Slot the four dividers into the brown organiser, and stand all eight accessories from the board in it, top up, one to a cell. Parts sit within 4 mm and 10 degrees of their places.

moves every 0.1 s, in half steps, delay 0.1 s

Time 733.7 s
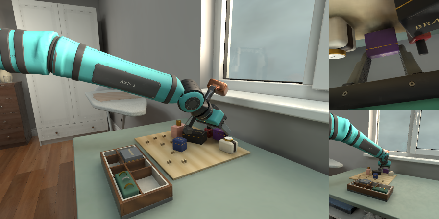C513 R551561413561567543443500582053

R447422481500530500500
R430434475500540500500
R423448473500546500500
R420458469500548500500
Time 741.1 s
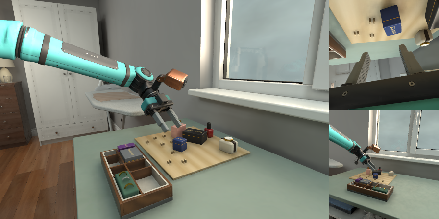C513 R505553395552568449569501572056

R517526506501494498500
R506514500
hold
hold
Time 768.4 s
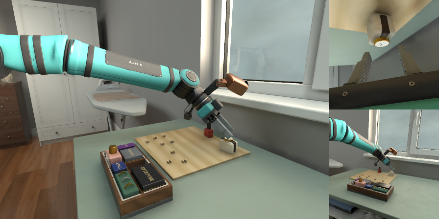C513 R552557392564572472540500592051

R498504499
R498510499
R498516499
R499514497
R499512497
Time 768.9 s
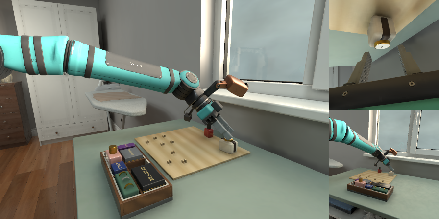C513 R552559392564572472540500592051

R499508497
hold
hold
hold
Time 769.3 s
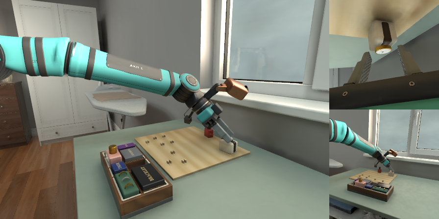C513 R552561392564572472540500592051

R498498499500500500469
hold
hold
hold
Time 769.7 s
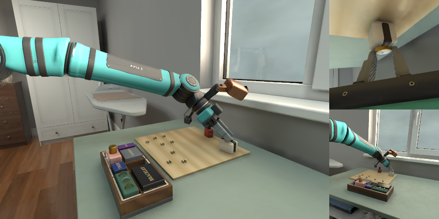C513 R552561392564572472540500592029

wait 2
R495488496502498501500
R489470494502494501500
R477450488500486500500
R458438481501476498500
R440440472501466498500
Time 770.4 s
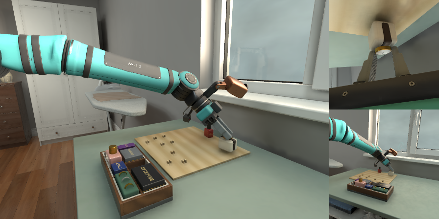C513 R551558392565572474537500593029

R425446467502458501500
R415454464500454500500
R413462465500452500500
R411468464500452500500
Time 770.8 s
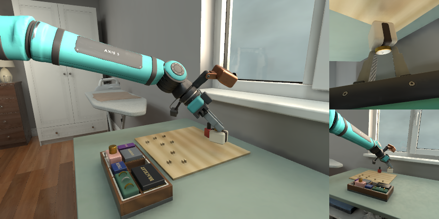C513 R541550387569572489516500599029

R411472464502450501500
R409476464502450501500
R410480462502450501500
R409482464500450500500
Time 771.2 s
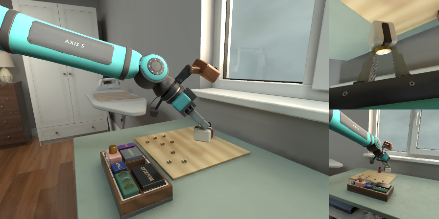C513 R526545381569572508488500599029

R409486464500450500500
R407488463500450500500
R407490463500450500500
R406492465500450500500
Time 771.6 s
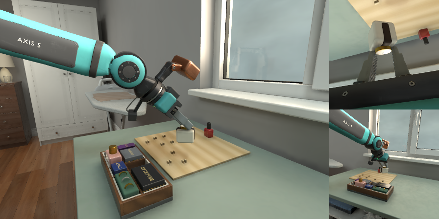C513 R511543374564571527461500592029

R406496465500450500500
R404500466499450502500
R404504464499450502500
R408508465499452502500
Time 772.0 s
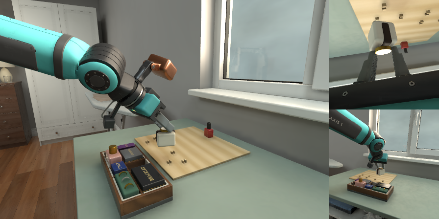C513 R496543368555571544437500578029

R416514468501456503500
R431518473501464503500
R448528479499472502500
R464526487499482502500
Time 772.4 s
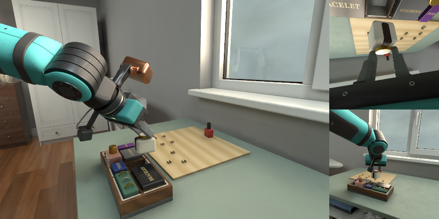C513 R483545362542571556420500560029

hold
R491506497500496500500
hold
R498498499
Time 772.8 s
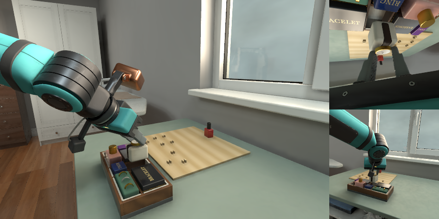C513 R478548361537572559415500553029

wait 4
R499498504
hold
hold
hold
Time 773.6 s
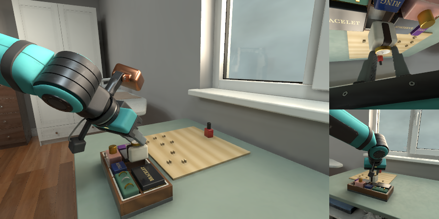C513 R478549361537572559415500553029

hold
R496508499
R496518499
R496530499501502498500
R498536499
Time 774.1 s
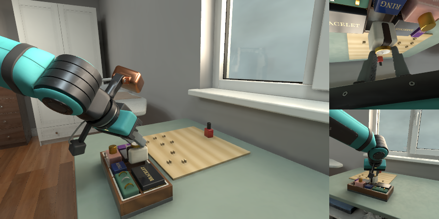C513 R478550361537572559415500553029

R498536499
R498534499500500500500
R498528499
R497524501
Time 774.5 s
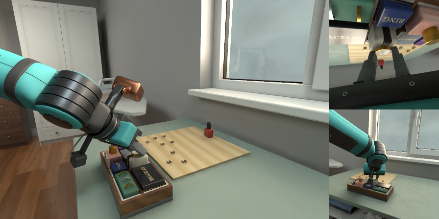C513 R478557361538571559415500553029

R497518501
R497512501
R498506499
R498502499
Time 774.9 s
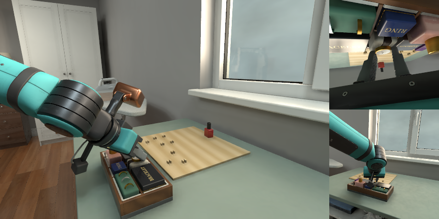C513 R478560361538571559415500553029

hold
hold
hold
R498498499500500500510
R498498499500500500506
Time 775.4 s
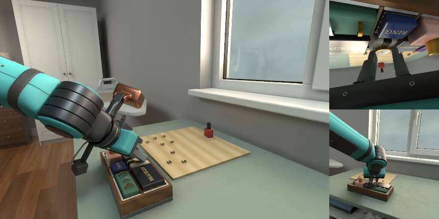C513 R478560361538571559415500553029

hold
hold
R499488502
R501472504
R510456514
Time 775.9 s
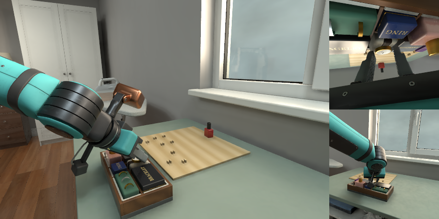C513 R478560361537571559415500553035

R524450528500502500500
R545452548503504499500
R566458566
R580464581503504499500
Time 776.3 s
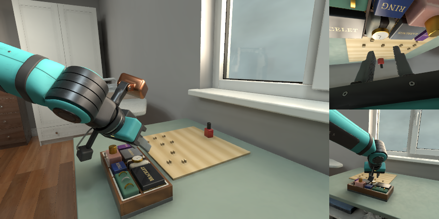C513 R482553364538571559416500554035

R589470591503504499500
R592476594503506497503
R592480594503506497500
R591484596503506497500
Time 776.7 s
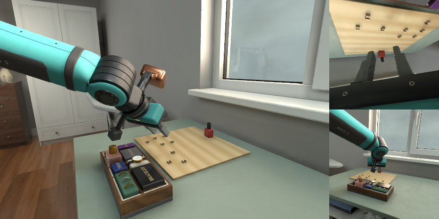C513 R495548379540571559417499556037

R593488597503506497500
R593492597503506497500
R593494597503506497500
R594496595503506497500
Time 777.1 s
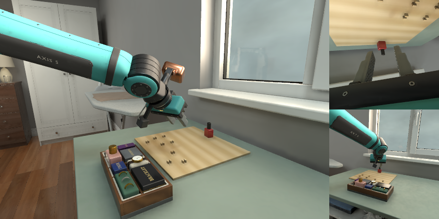C513 R511547395542569558419500559038

R594500595503506497500
R594504595503506497500
R592508594503506497500
R587514590503506497500
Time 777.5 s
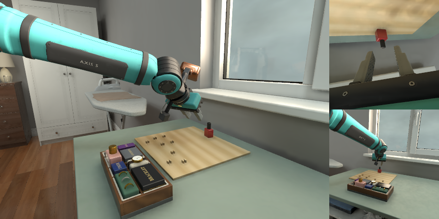C513 R526547411545568558421499562038

R578518580503506497500
R560524564
R543528545
R526524524501502496500
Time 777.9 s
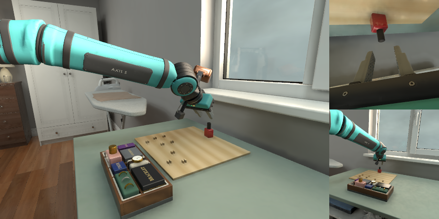C513 R539550425547567557423499564038

R513514511
hold
hold
hold
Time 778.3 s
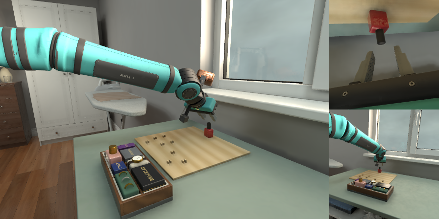C513 R543554429549566557424500565038

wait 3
R499496497
hold
hold
R499508497
R499520497
R499528497
